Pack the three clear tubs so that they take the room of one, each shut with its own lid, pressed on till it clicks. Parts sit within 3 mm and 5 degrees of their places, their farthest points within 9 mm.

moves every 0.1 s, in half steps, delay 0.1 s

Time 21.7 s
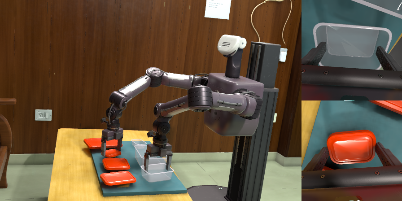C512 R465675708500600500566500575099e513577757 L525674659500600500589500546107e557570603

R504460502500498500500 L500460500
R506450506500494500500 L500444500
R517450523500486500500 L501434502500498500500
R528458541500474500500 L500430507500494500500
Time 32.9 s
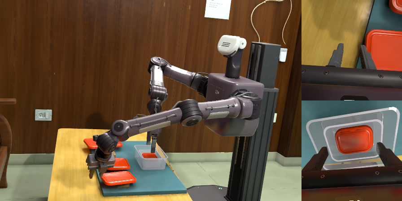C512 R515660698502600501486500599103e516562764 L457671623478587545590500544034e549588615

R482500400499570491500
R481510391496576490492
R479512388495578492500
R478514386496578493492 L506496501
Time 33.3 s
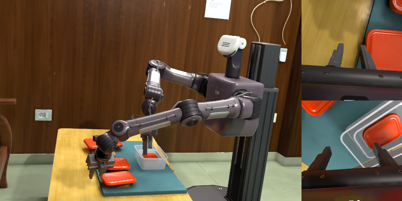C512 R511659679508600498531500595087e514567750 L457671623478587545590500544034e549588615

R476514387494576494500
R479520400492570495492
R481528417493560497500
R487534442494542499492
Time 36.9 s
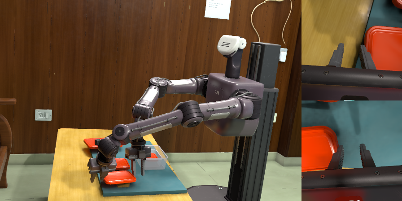C512 R503674645509598485589498545033e518583723 L458674624477587544589501545033e551586612

R496438517500494500500 L520446513502494496500
R501444535500486500500 L530452521504486495500
R506458562498474501500 L546468535504476495500e541470441
R509474589497464502500 L559482548502466496500e554490428
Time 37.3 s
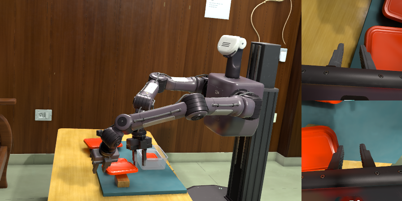C512 R504663650512598487585497552033e515577731 L461663626474586543585499553033e557577601

R509486605497458502500 L569488558501458497500
R509492612498454504500e490476594 L579494566501454497500
R509494612498450504500 L584498570502452496500
R507496609497450502500e505466584 L586498573503452498500
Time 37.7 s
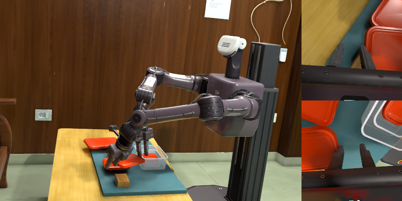C512 R507661671515598491567497574033e513573747 L473662635463587533566500575033e568576589

R505498603498450501500e511462574 L588500577503452498500
R503496599498450501500e514470567 L589500581503452498500
R504496597496450500500e516478568 L589498586503452498500
R504496592496450500500 L589498588503452498500e453496541
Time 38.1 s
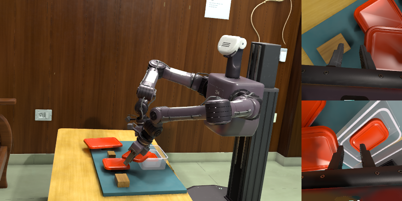C512 R509661695517598498534496594033e515566764 L491662649453586517533499594033e572577585

R504496585497450502500 L588498591502454499500e431494567
R502498579497452502500 L587498590503454501500e418498592
R503498569496456500500 L579498588504458500500e419486612
R505498556497462499500 L570498581504462500500e428466630
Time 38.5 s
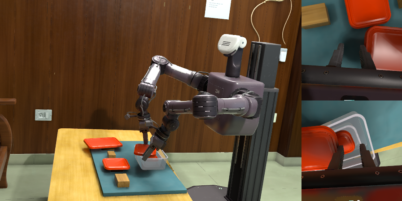C512 R509661716517598504498497600033e519562777 L510662666450586499497499600033e559576599

R503494538497472499500 L551496562503472501500e452454615
R504496518496482500500 L533498541503484501500e476464579
R505498504496490500500 L518498524503492501500e489482540
Le497494514
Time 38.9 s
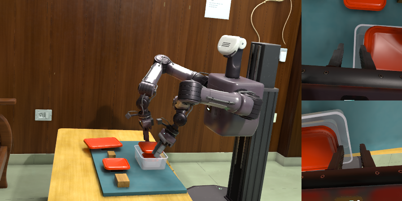C512 R510661727516598507475497597033e523561784 L521662678451586488475499597033e548567623

hold
R502496492
R502496492
R502504492 L501506509e499500506
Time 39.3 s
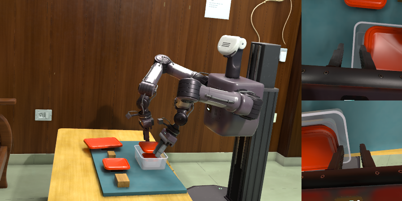C512 R510661727516598507474497597033e523561784 L522662679451586488474499597033e548567624

R502514492497500499500 L501516509e498496508
R502524492 L501524509e497494511
R504530491497500499500 L500528507504502500500e497500511
R504526491 L500524507e497508507
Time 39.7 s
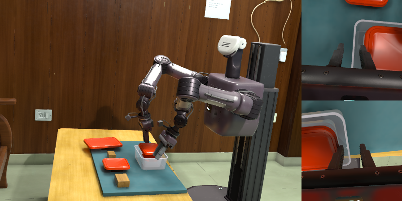C512 R510664727517598507474497597033e522562784 L522665679452587488474499597033e547566626

R502516492 L501516509e497514502
R502512492 L501512509
R504510491 L501512509
R504508491 L501510509
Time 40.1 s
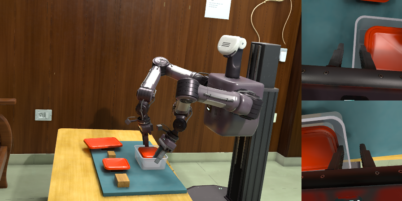C512 R510669727517598508474497597033e521565782 L522670679452587488474499597033e547569627

R502504492 L501506509
R502502492
hold
hold
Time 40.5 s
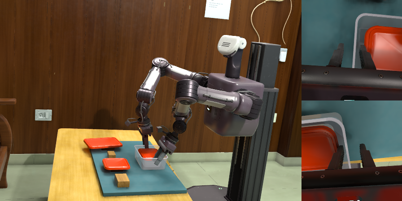C512 R510671727517598508474497597033e520566782 L522672679452587488474499597033e546569627

hold
R501496487 L500498504
L499498503
R500498496 L502498499
R499496506 L505496497
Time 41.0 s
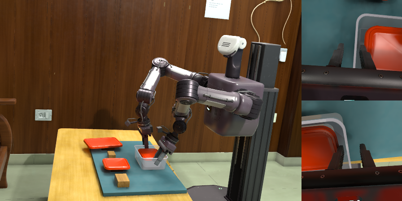C512 R510671727517598508474497597033e520566782 L521672678452587488474499597033e547569626

R500488507 L502486496
R502482503 L501474497500500500500
R503482498 L502474499
R504486495 L501480502
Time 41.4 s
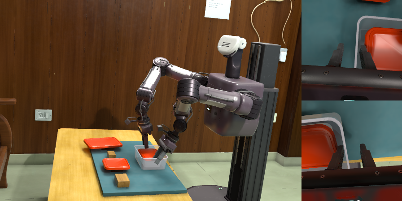C512 R509669728517598506474498597034e521565784 L522669678452587489475498597034e548567625

R510492489 L496488512
R517498482 L491496520
R517506485 L492504514
R511510491 L496510509
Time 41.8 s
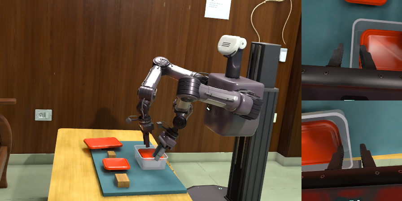C512 R512667725517598506474498597034e521565782 L520667681452587489474498597034e547567627

R505512497 L498514504
R503512498 L500514500
R502516499 L502516499
R502518499 L502518499
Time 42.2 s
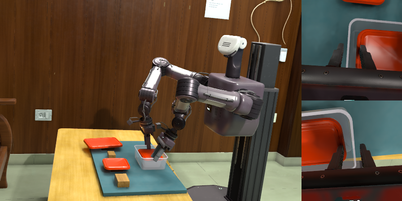C512 R512669724516598506475498597033e520565782 L520668681451587489475498597034e547568628

R502518499
hold
hold
R503496501 L502506499
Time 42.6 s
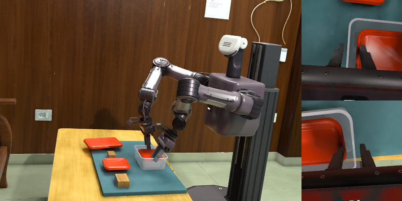C512 R512669724516598505474499597033e520566782 L520668681451586490474497597034e547568627

R503474501 L502492499
R502454499 L503470501e507464507
R502446499e508470502 L504452500e512442511
R506464501 L504454500e512454504
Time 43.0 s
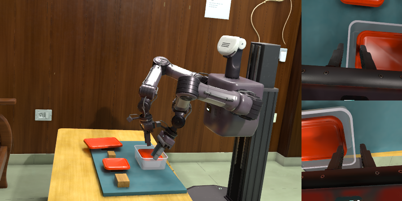C512 R512663724517598506474499597034e522564783 L520664681452587489475498597034e547565628

L502470499e508476497
L501484497
L502494499
hold
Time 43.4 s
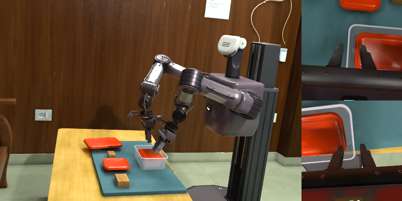C512 R512660724517598506474498597034e523561784 L520659681452587489475498597034e549558628

hold
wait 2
R501500497 L499500498
R500500496 L498502497
hold
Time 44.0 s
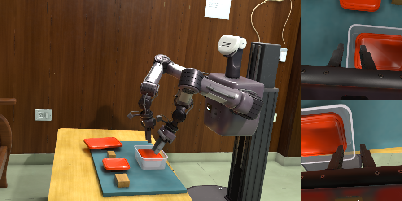C512 R512660724517598506474498597034e522561784 L520659681452587489475498597034e549558628

hold
hold
B500498501
B498491504
B496480509
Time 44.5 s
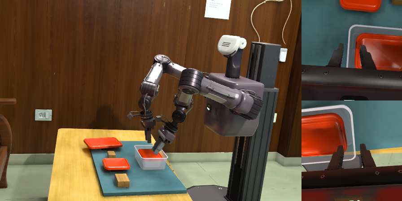C512 R512660724517598506474498597034e522561783 L519659681452587489474498597034e549558628

B494468514
B493458518
B492450522
B491445525
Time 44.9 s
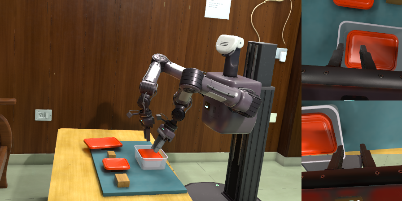C512 R510660733516598507470498596034e518561792 L519659690452587487471498596034e551558638

B490440527
B489437527
B490437528
B490439527
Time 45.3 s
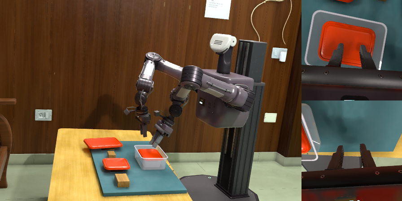C512 R505660750516598508463498593034e507561810 L517659708454587483463498593034e553558659

B490442526
B491447524
B493454520
B494463516
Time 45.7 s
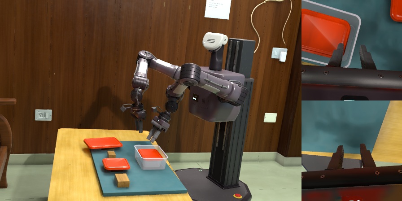C512 R498660767515598509455498590034e496561827 L513659726455587479456498590034e553558680

B495473512
B497484508
hold
hold
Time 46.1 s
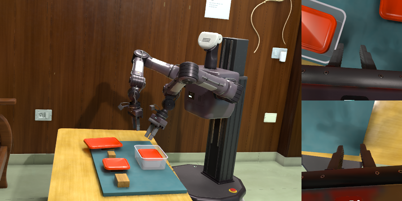C512 R494660775515598510452498588034e489561835 L511659735456587478452498588034e553558690

hold
hold
hold
hold
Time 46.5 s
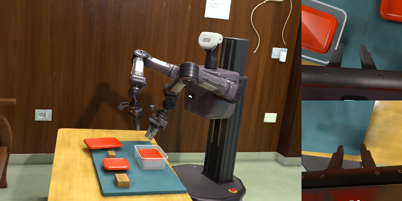C512 R494660774515598510452498588034e489561835 L511659734456587478452498588034e553558690

hold
R499498498500498500492 L502498499500498500492
R488498496499492503500 L498500501502492496500
R473500491497484507500 L492502503506482491500e496494512
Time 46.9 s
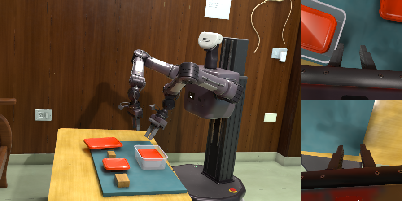C512 R493660775515598510451498587034e489561835 L511659735456587477451498587034e553558690

R445502480495470510500 L483506506514464484500e492492521
R417504469492456514500 L475506513522448479492e487512517
R393504458489444516500 L468508525529436475500e485518521
R382502447486436518500 L465508534533428474492e481524526
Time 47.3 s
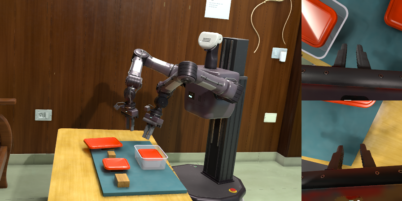C512 R478661769504600508429497571034e489559828 L506661737476595479426496567018e550559695

R380502436483434518492e490524469 L453506546537424479500e482540516
R384502429482434516492e486542471 L444506554543424485496e482556509
R392506426480434513492 L432508557544424491500
R400502423477432512492 L422506556544426498497
